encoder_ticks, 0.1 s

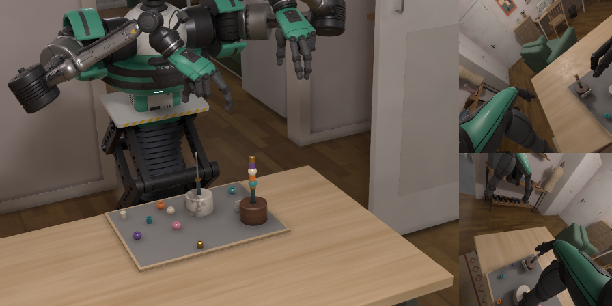R joints 91 39 -58 108 79 -80 31, 496 -29 265, -5 12 -99, 80 60 3, 96, tips 15 -12 123, 23 106 124, 6 106 125, -10 40 66, -21 39 60. L joints 103 53 -61 112 73 -98 52, 508 187 313, 0 0 -100, -100 0 0, 96, tips 15 12 123, 23 -106 124, 6 -106 125, -10 -40 66, -21 -39 60. Torso joints 218. Base. Camera 2057 -626 884, -84 35 -41, 40 91 -4
3088,2495,1387,3281,2947,1133,2402,96,15,-12,123,23,106,124,6,106,125,-10,40,66,-21,39,60,3217,2656,1355,3317,2875,931,2638,96,15,12,123,23,-106,124,6,-106,125,-10,-40,66,-21,-39,60,218,0,0,2048

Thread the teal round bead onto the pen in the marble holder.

3138,2454,1334,3275,2926,1114,2397,96,15,-12,123,23,106,124,6,106,125,-10,40,66,-21,39,61,3218,2655,1356,3317,2876,930,2639,96,15,12,123,23,-106,124,6,-106,125,-10,-40,66,-21,-39,60,218,0,0,2048
